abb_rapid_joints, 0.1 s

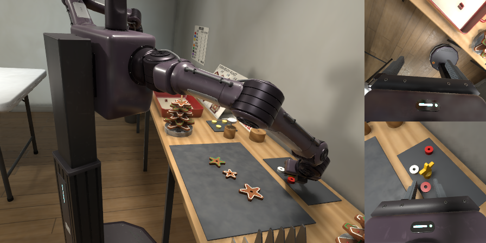R joints 100 87 -135 76 -15 34 -114, 505 -543 39, 61 37 -70, 52 -86 0, 42. L joints -1 129 2 116 -71 34 126, 384 401 255, 0 0 -100, 5 -100 0, 110. Torso joints 765. Base. Camera -368 -758 555, 66 64 -40, 72 -68 10
T_ROB_R: MoveAbsJ [100.3,87.2,-134.8,76.0,-15.4,33.7,-114.4], vmax, fine, tool0;
T_ROB_R: g_MoveTo 41.7;
T_ROB_L: MoveAbsJ [-1.4,128.7,2.4,116.4,-70.8,34.2,126.4], vmax, fine, tool0;
T_ROB_L: g_MoveTo 110.0;
Set_torso [764.6];
Set_base [0.0,0.0,0.0];

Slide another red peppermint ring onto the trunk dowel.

T_ROB_R: MoveAbsJ [98.7,86.4,-135.3,75.4,-12.8,33.8,-113.1], vmax, fine, tool0;
T_ROB_L: MoveAbsJ [-1.5,128.7,2.5,116.4,-70.8,34.2,126.4], vmax, fine, tool0;
Set_base [-0.1,-0.2,0.0];
